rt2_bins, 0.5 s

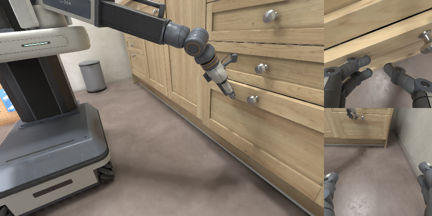R 629 -86 389, 12 88 -46, 99 -7 13, 126, tips 0 -75 146, 12 74 147, -12 74 147. L 476 722 220, 8 57 -82, 92 -36 -16, 19, tips 0 18 145, 12 -20 147, -12 -16 146. Camera 899 258 475, -82 34 -45, 43 90 -10

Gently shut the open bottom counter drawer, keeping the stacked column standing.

0 128 128 128 128 128 128 0 128 128 128 128 128 128 128 128 128 128 136 128 126 127 128 214 128 128 128 128 132 127 128 128 128
